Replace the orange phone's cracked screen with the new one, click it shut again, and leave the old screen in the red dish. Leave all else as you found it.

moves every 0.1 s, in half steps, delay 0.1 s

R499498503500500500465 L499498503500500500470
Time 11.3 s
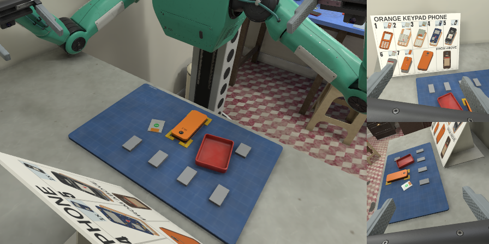C542 R429559374572551454441511420110e407594465 L557532340436543437434511574110e637588391

R511494505502502503500e494492502 L491506504504500499500
R528488510507504507500e484482505 L477518505509502499500
R551482516512508511500e486476500 L462538508517502496500
R575480520517514515500e500478488 L449558510524502493500
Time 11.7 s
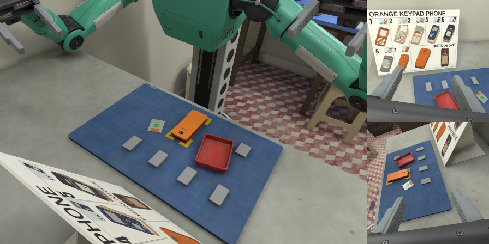C542 R435557376568557454438512423075e405591466 L552537341436548441435507576080e638586391

R590482520518520520500e505474482 L444568510529502490500
R600488518518524520500e497462485 L446572512533500488500
R596498516515528516500e503468483 L452572515534498487500
R593510513512532514500 L455570515534498487500
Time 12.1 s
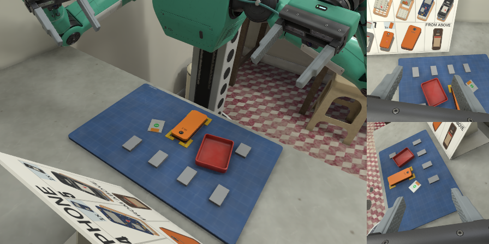C542 R456555379550572452423512437075e405584462 L540553343441567455435494576080e642573391

R578514509507530510500 L464558514528500489500
R555514507502524506500 L481544510522498490500
R539512505501518504500 L487532509516498492500
R537512505501516504500 L483528511514498493500e490376518
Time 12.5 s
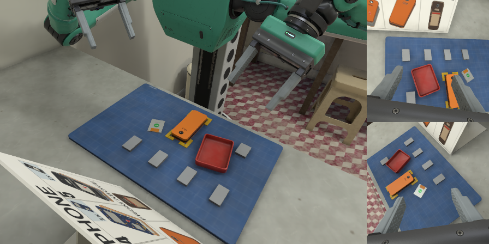C542 R470558380536577447412509453075e409583458 L535564345448579467433487573080e648540397

R543520500501522504500 L479540509521498491500e471398500
R558528500499530506500 L479552512526498488500e455406486
R563534501497534507500e529496479 L475558516529498486500e441420472
R563538501494536506500e520482480 L475560516529496483500e433434463
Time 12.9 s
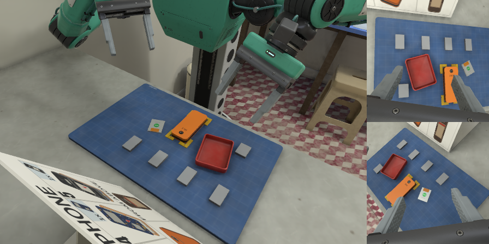C542 R482565379520578440404504473075e415583454 L530576347456588481430480568080e639519395

R559540499492536505500e520476480 L478560517531496482500
R554542498492536505500e519464478 L480558518531496482500
R554544498491536504500e520450475 L482556517529494483500
R551546498491536504500e527450472 L484554515528494484500
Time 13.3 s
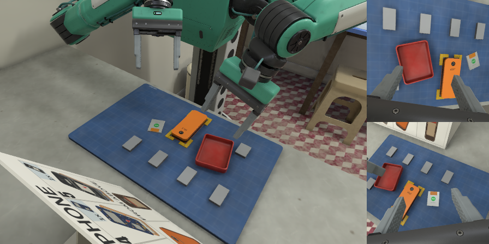C542 R494575378499574433400499501075e419575449 L526589350470595501424475560080e624510387

R547546498489536502500e538450470 L488546515524496486500
R547548498488536503500e548448468 L493534512518498488500
R547550498488536503500e556454468 L496518508510498493500
R547550498488534503500e567452468
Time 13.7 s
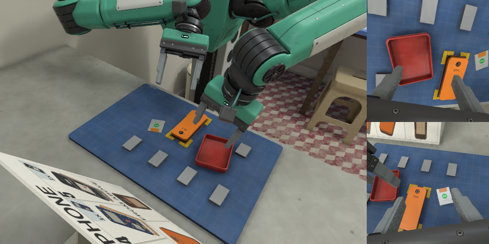C542 R505586376477568430404497529075e430564441 L524597352478597514420474554080e614509381

R544550497488534503500e574460470 L501498504
R542550499487534502500e581462473
R533544500488528500500e574468478
R523534499491520501500e558488486
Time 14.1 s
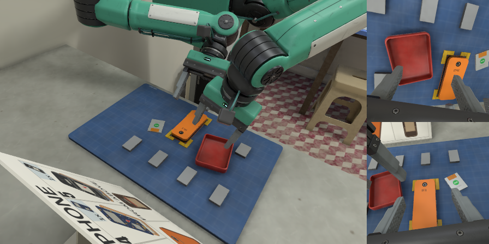C542 R514597375459561432414499551075e446555435 L524598352478597515420474554080e614509381

R514520500494512502500e534504494
hold
hold
hold
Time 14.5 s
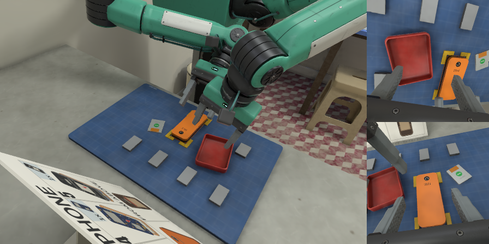C542 R515600375455558433417500556075e451555435 L524597352478597514420474554080e614508381

hold
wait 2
R501496504 L501496504
hold
L501496502
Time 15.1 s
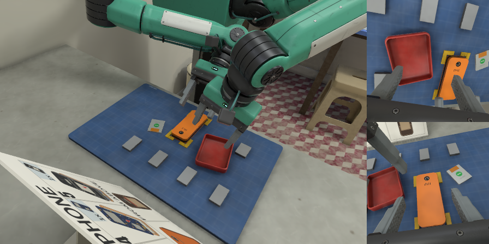C542 R516600375455559433417500556075e451555434 L524597352478597514420474554080e614508381

hold
hold
R495508496502502499485e502494499 L489498512
R491520489e500490500 L477500523
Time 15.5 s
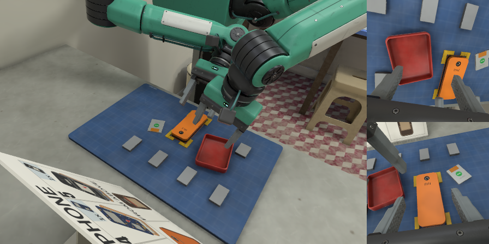C542 R516600375455559433417500556075e451555434 L524597352478596514420474554080e613508381

R491524489e500496500 L463502531
R493522493 L456502539
R495520496 L456504539500498500500
R497518499 L461506535
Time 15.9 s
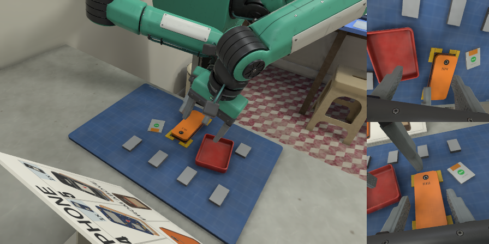C542 R514605372454559434417499556060e451555434 L516598359478597514420474554080e605504379

R501510502 L468510528
R501502502 L477512520
L488506510
L496500505
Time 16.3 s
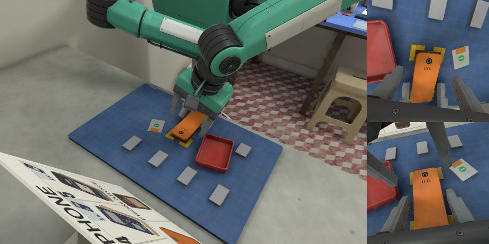C542 R514608372454559434417500556060e451556434 L510601364478597514420474554080e600502378

hold
hold
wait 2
R499498503499500498460 L495512511
R499498503499500498460 L490526518
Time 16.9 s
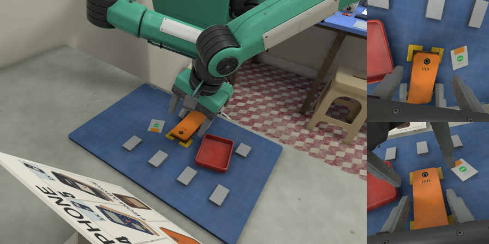C542 R514608372454559434417500556060e451556434 L509601364478597514420474553080e599502378

R499498503500500500460 L490528518498500501500
R499498503500500500490 L493522514
R499498503500500500490 L497512509
R499498503500500500490
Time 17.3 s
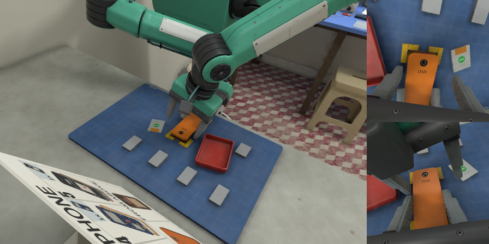C542 R514608372455559434417500556047e451556434 L508607367478597514420474554080e595502376

hold
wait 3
R496498505 L498502504
R491498508 L496504505
R490498507 L494506506
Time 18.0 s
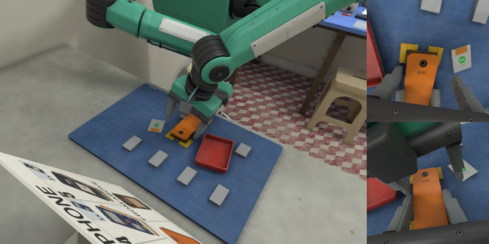C542 R514608372455559433417501556047e450556435 L508607367478597513420474554080e595502376

R488498508 L493506507
R490496507 L491506508
L489504509
R495494503 L488504510
